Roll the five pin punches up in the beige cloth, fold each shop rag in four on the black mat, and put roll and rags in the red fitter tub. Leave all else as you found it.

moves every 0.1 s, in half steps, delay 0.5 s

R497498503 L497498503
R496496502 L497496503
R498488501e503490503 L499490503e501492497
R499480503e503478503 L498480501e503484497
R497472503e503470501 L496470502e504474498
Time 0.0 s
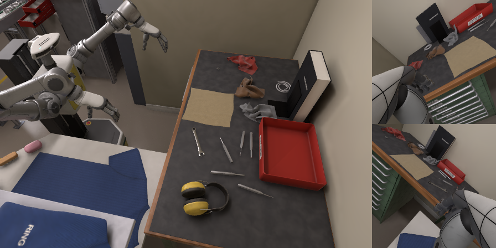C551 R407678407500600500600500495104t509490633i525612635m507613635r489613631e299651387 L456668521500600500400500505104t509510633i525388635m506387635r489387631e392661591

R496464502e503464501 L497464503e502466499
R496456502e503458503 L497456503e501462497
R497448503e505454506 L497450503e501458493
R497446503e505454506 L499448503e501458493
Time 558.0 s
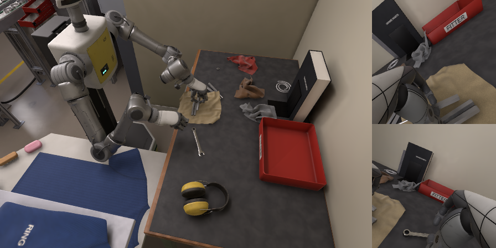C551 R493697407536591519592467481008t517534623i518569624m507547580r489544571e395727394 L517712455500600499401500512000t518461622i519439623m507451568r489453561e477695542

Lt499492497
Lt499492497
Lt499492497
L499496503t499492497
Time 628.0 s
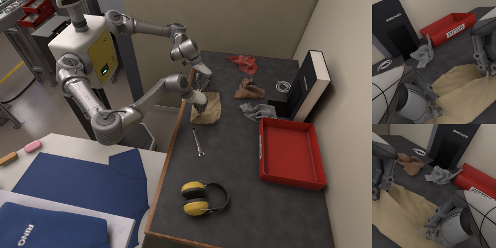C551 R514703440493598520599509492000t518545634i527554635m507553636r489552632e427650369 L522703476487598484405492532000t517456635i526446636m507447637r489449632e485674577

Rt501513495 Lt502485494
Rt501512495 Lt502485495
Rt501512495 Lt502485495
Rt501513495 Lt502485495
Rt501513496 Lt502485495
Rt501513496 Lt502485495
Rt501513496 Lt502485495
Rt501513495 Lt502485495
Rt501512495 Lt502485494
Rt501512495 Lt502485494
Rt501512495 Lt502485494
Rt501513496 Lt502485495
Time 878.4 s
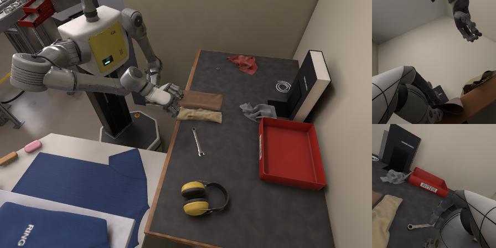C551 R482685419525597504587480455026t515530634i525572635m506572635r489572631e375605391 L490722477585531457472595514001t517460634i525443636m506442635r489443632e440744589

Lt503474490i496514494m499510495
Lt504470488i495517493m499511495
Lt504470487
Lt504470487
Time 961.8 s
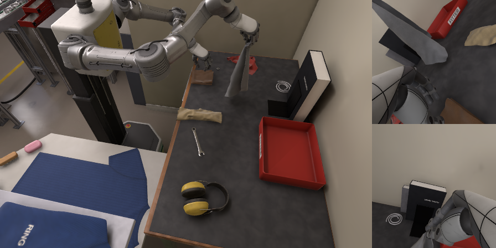C551 R567625467522594528588493454000t518547635i524556636m506553636r489551631e471605403 L523691509518595524417502556032t515474634i525425636m507425636r489424631e487661599

R483498512501508502500t503524489 L496482467515522484500
R485498511501508502500t503524489 L497482464513520485500
R485498511501510502500t503524489e503492512 L499480463511518486500
R483498512501510502500t503524489 L502482462510518484500
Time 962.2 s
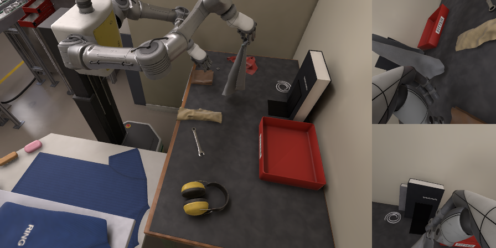C551 R565625469522594527586494449000t518547635i524556636m506553636r489551631e472604405 L523687503530589533427500568031t515473634i525425636m507426636r489425631e493656590

R483498512501508502500t503524489 L501484460510520482500
R484498514501508502500t503524489 L501482460508520483500
R483496512501508502500t503524489 L503484459508518483500
R483498512501510502500t503524489 L506486460508518483500e510484473
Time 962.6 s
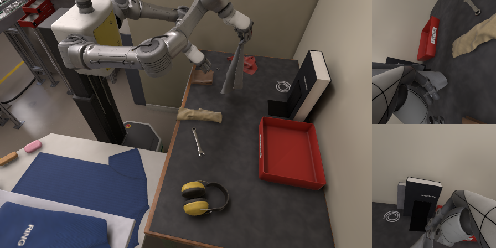C551 R562625472523594526582495443000t518547635i524556636m506553636r489551631e472603407 L524682494547580536439500579031t515473634i525425636m507426636r489425631e496652583

R485498511501510502500t503524489 L505486458506518484500e510482478
R483498512503508501500t503524489 L506486455506518484500
R483498512503508501500t503524489 L506486455506518484500
R483498512501510502500t503525489 L508488455507518481500
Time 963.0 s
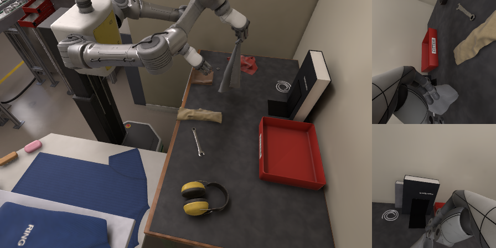C551 R559625474524594525579497439000t518547634i524556636m506553636r489551631e473602409 L525679486560572534450501586031t515473634i525425636m507426636r489425631e499649576

R484498514501508502500t503525490 L509490456508518483500
R487498510501506502500t503525490 L507490462505516487500
R488498508501506502500t503525489 L505494467504514489500
R490498507501506502500t503524489 L504494476504510489500
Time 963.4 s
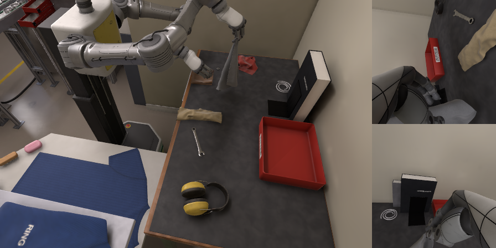C551 R556625477524594525574498433000t518547634i524555636m506553636r489551631e473602411 L528676476573562529462502592031t515473634i525425636m507426636r489425631e501646570

R492498506t503524489 L501496484503508492500
Rt503524489 L498498492
Rt503524489
Rt503524489
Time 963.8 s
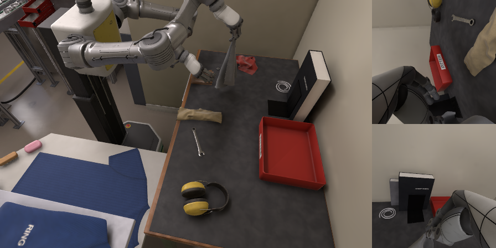C551 R554625479525594524571500429000t518547635i524556636m506553637r489551631e474601413 L530674467582553523473501596031t515473634i525425636m507426636r489425631e502644565

Rt503524489
Rt503524489
Rt503524489
Rt503524489
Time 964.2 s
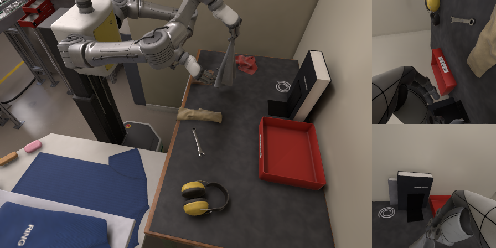C551 R554625480525594524570500428000t518547635i524556636m506553636r489551631e474601414 L531674465584550520476500597031t515473634i525425636m507426636r489425631e502644564

Rt503524489
Rt503524489
Rt503525489
Rt503525489
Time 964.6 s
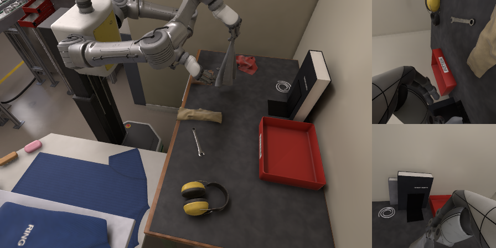C551 R554625480524594524570500428000t518547635i524556636m506553636r489551631e474601414 L531674465584550520477500597031t515473634i525425636m507426636r489425631e502644564

Rt503525489
Rt503524489
Rt503524489
Rt503525489
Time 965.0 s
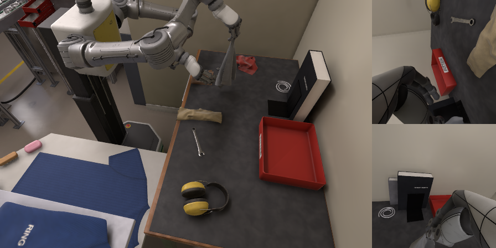C551 R554625480524594524570500428000t518547635i524556636m506553636r489551631e474601414 L531674465584550520476500597031t515473634i525425636m507426636r489425631e502644564

Rt503525489
Rt503525489
Rt503525489
Rt503525489
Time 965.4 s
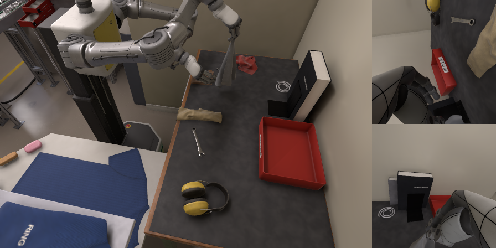C551 R554625480524594524570500428000t518547635i524556636m506553636r489551631e474601414 L531674465584550520476500597031t515473634i525425636m507426636r489425631e502644564

Rt503525489
Rt503525489
Rt503525489
Rt503525489
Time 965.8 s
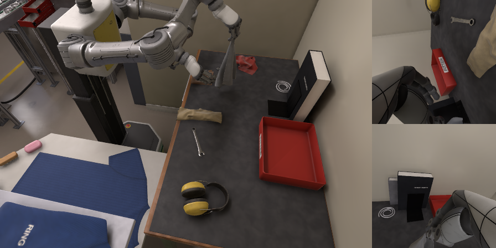C551 R554625480524594524570500428000t518547635i524556636m506553636r489551631e474601414 L531674465584550520476500597031t515473634i525425636m507426636r489425631e502644564

Rt503525489
Rt503525489
Rt503525489
Rt503525489
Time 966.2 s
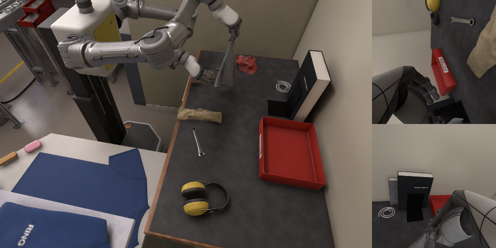C551 R554625480524594524570500428000t518547635i524556636m506553636r489551631e474601414 L531674465584550520476500597031t515473634i525425636m507426636r489425631e502644564

Rt503525489
Rt503525489
Rt503525489
Rt503525489
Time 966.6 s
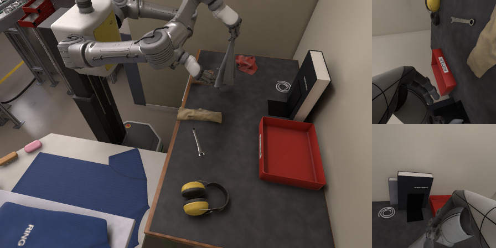C551 R554625480524594524570500428000t518547635i524556636m506553636r489551631e474601414 L531674465584550520476500597031t515473634i525425636m507426636r489425631e502644564

Rt503525489
Rt503525489
Rt503525489
Rt503525489
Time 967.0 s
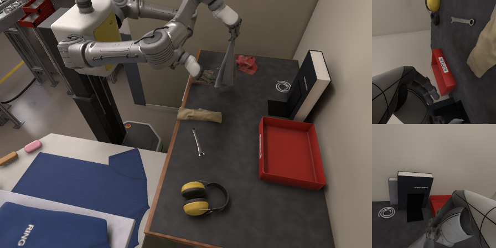C551 R554625480524594524570500428000t518547635i524556636m506553636r489551631e474601414 L531674465584550520476500597031t515473634i525425636m507426636r489425631e502644564

Rt503525489
Rt503525489
Rt503525489
Rt503525489
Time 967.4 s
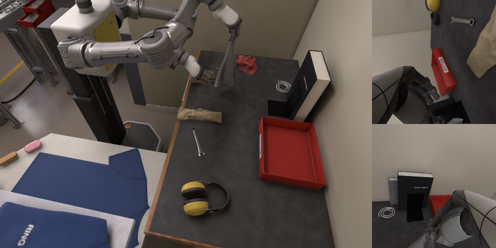C551 R554625480524594524570500428000t518547635i524556636m506553636r489551631e474601414 L531674465584550520476500597031t515473634i525425636m507426636r489425631e502644564

Rt503525489
Rt503525489
Rt503525489
Rt503525489
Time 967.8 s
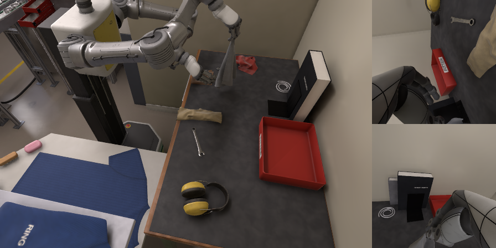C551 R554625480524594524570500428000t518547635i524556636m506553636r489551631e474601414 L531674465584550520476500597031t515473634i525425636m507426636r489425631e502644564

Rt503525489
Rt503525489
Rt503525489
Rt503525489
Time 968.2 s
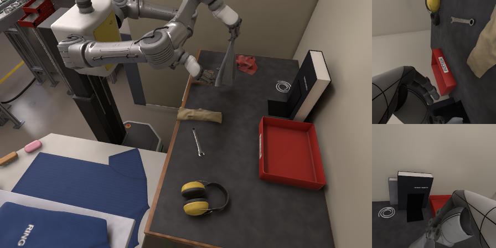C551 R554625480524594524570500428000t518547635i524556636m506553636r489551631e474601414 L531674465584550520476500597031t515473634i525425636m507426636r489425631e502644564

Rt503525489
Rt503525489 L503500501
Rt503525489 L508504503
Rt503525489 L511506506
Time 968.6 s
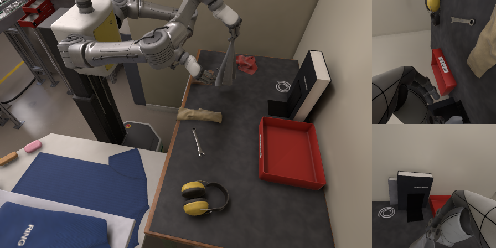C551 R554625480524594524570500428000t518547635i524556636m506553636r489551631e474601414 L531674465584550520476500597031t515473634i525425636m507426636r489425631e502644564

Rt503525489 L516510506
Rt503525489 L523514507500502500500e499500516
Rt503525489 L527516510e499498516
Rt503525489 L529514511500502500500
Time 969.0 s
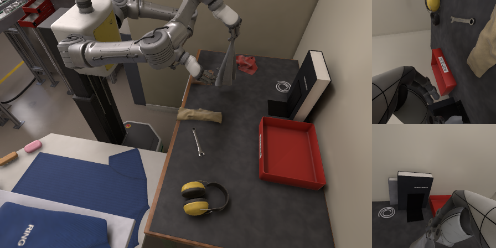C551 R553625480524594524570500428000t518547635i524556636m506553636r489551631e474601414 L532674465584550520476500597031t515473634i525425636m507426636r489425631e502644565

Rt503525489 L528516509
Rt503525489 L528518509500502500500
Rt503525489 L528518509
Rt503525489 L530516508500502500500
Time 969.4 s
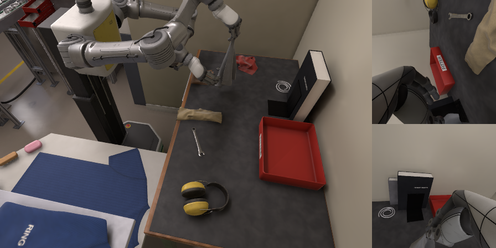C551 R554625480524594524570500428000t518547635i524556636m506553636r489551631e474601414 L538678467584550520477500597031t515473634i525425636m507426636r489425631e501644567

Rt503525489 L530514508
Rt503525489 L525512506
Rt503525489 L520510504499502498500
Rt503525489 L514508502
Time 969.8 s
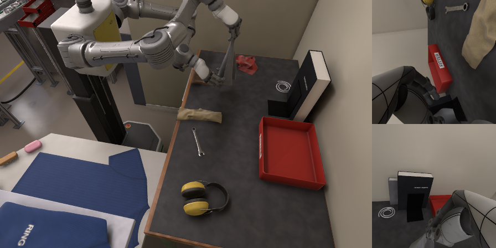C551 R554625480524594524570500428000t518547635i524556636m506553636r489551631e474601414 L544682469585550519478500598031t515473634i525425636m507426636r489425631e501646570

Rt503525489 L508506503500502500500
Rt503525489 L503500501
Rt503525489
Rt503525489
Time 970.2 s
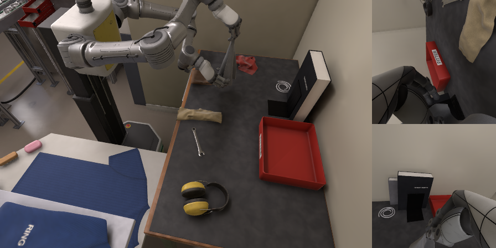C551 R554625480524594524570500428000t518547635i524556636m506553636r489551631e474601414 L550685470585550518479500598031t515473634i525425636m507426636r489425631e500647572

Rt503525489
Rt503525489
Rt503525489
Rt503525489 Lt500498500i500503500m500503500r500501500
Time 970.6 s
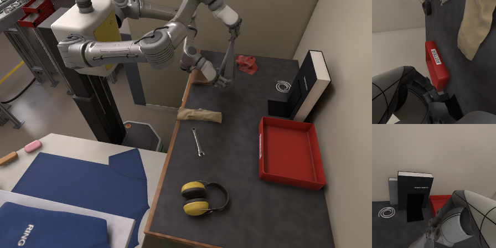C551 R554625480524594524570500428000t518547635i524556636m506553636r489551631e474601414 L552686471585550517480500598031t515473634i525425636m507426636r489425631e500648573

Rt503525489 Lt501495500i500506500m500506500r500505500
Rt503525489 Li500506500
Rt503525489 Lt501495500i500506500m500506500r500505500
Rt503525489 Lt501496500i500506500m500506500r500505500
Rt503525489 Lt501496500i500506500m500506500r500505500
Rt503525489 Lt501496500i500506499m500506499r500505500
Rt503525489 Lt501496500i500506499m500506499r500505500
Rt503525489 Lt501496500i500506500m500506500r500505500
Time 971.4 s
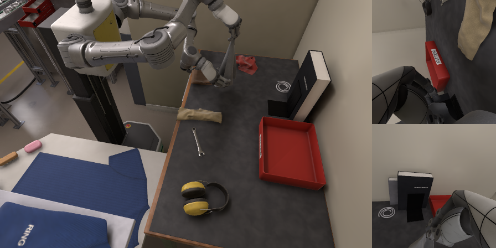C551 R554625480524594524570500428000t518547635i524556636m506553636r489551631e474601414 L552686471585550517480500598020t515468634i525432636m507432636r489430631e500648573

Rt503525489 Lt501496500m500505500r500505500
Rt503525489 Lt501496500i500505500m500504500r500505500
Rt503525489 Lt501496500i500504500m500503500r500505500
Rt503525489 Lt501496500i500506499m500505500r500505500
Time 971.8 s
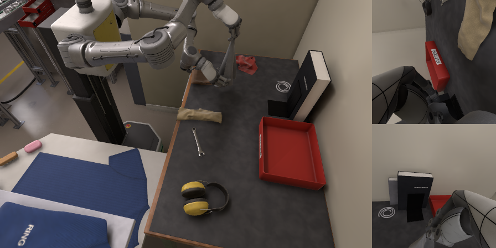C551 R554625480524594524570500428000t518547635i524556636m506553636r489551631e474601414 L552686471585550517480500598006t516463634i525440635m507440635r489437631e500648573

Rt503525489 Lt501495500r500505500
Rt503525489 Lt501494500r500505500
Rt503525489 Lt501494498
Rt503525489 Lt502484495i497509497m499507497
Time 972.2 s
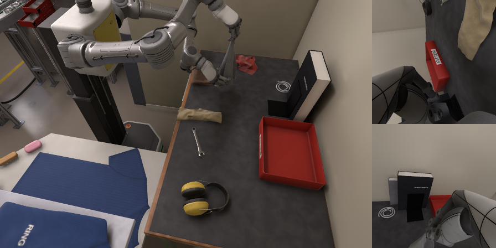C551 R554625480524594524570500428000t518547635i524556636m506553636r489551631e474601414 L552686471585550517480500598000t517459634i525444636m507445635r489442631e500648573

Rt503525489 Lt503476490i496514494m499509495
Rt503525489 Lt503472489i496515494m499510495
Rt503525489 Lt503473489
Rt503525489 Lt503473489m499509495
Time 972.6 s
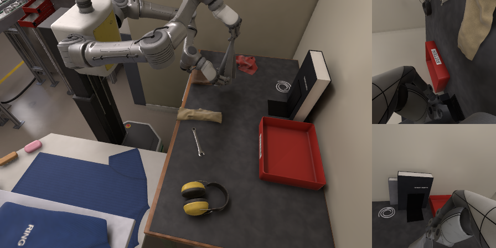C551 R554625480524594524570500428000t518547635i524556636m506553636r489551631e474601414 L552686471585550517480500598000t517459636i526446636m507446637r489448632e500648573

Rt503525489 Lt503473489i494510495
Rt503525489 Lt503473489
Rt503525489 Lt503473489
Rt503525489 Lt503473489
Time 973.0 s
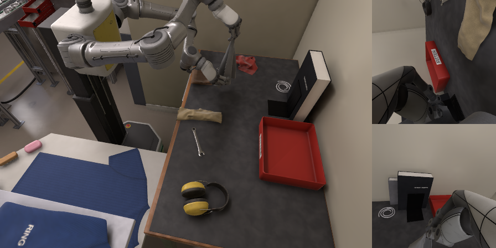C551 R554625480524594524570500428000t518547635i524556636m506553636r489551631e474601414 L552686471585550517480500598000t517459635i528450634m506447636r489449631e500648573

Rt503525489 Lt503474489i493511495
Rt503525489 Lt503474489
Rt503525489 Lt503474489
Rt503525489 Lt503474490i495514494
Rt503525489 Lt503474489
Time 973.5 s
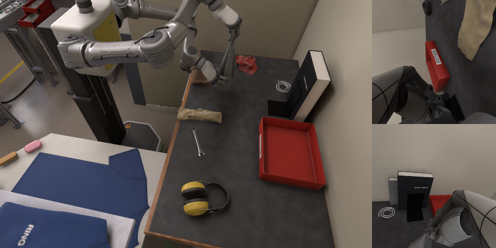C551 R554625480524594524570500428000t518547635i524556636m506553636r489551631e474601414 L552685471585550517480500598000t517458635i528449635m506447636r489449631e500648573

Rt503525489 Lt503474489
Rt503525489 Lt503474489i502516493
Rt503525489 Lt503474489
Rt503525489 Lt503474489
Rt503525489 Lt503474489i494513494
